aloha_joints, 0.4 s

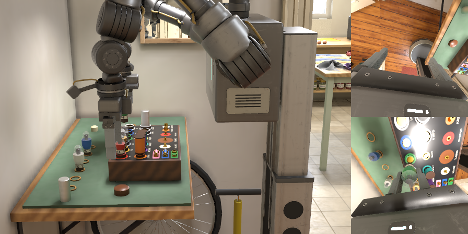R joints 114 32 -115 128 -68 8 -86, 424 -217 205, 1 0 -100, -100 0 -1, 36. L joints 141 -14 137 134 37 19 162, 387 358 274, 0 0 -100, 0 -100 0, 110. Torso joints 801. Base. Camera 247 1381 644, 0 -96 -29, -100 1 -2
[2.460, -0.237, 2.384, 2.332, 0.639, 0.323, 2.830, 1.00, 1.983, 0.553, -2.005, 2.241, -1.194, 0.141, -1.498, 0.32, 0.801, 0.000, 0.000, 0.000]

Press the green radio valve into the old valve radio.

[2.460, -0.237, 2.384, 2.334, 0.639, 0.320, 2.829, 1.00, 1.894, 0.553, -2.060, 2.235, -1.158, 0.025, -1.517, 0.23, 0.802, 0.000, 0.000, 0.000]
